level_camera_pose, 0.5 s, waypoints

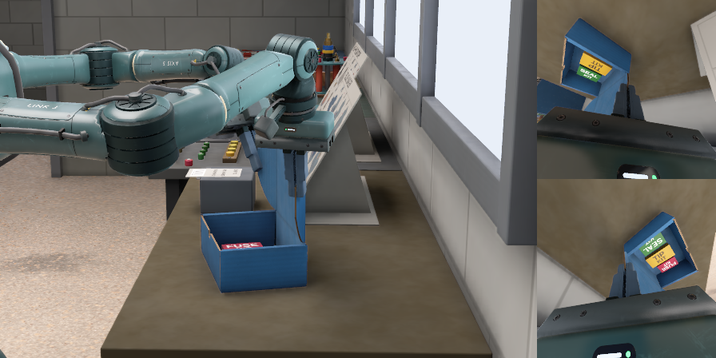R 44 331 1320, 5 98 22, -96 -1 28, 2. L -18 356 1602, 32 85 -42, 80 0 60, 2. Base. Camera 1305, 0 23 97, 100 0 0
R511583580505598522404499528002 L496589650532585458580500560002 B500500500

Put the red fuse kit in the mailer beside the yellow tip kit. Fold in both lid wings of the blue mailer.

R507583582512598518422498562004 L492589646546584473552500586004 B500499500
